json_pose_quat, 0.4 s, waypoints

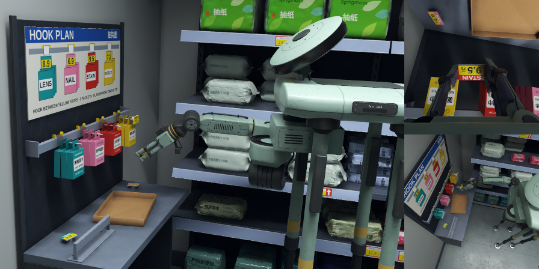R 703 -361 212, 78 -8 -61, 3 100 -9, 48. Base. Camera 372 1404 720, 5 -97 -23, -100 -7 5
{"arm": {"position": [0.703, -0.361, 0.212], "rotation": [0.436, -0.005, 0.899, -0.048], "gripper": 0.048}, "base": [0.000, 0.000, 0.000]}

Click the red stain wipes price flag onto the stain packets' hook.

{"arm": {"position": [0.741, -0.293, 0.309], "rotation": [0.652, 0.052, 0.754, -0.066], "gripper": 0.039}}
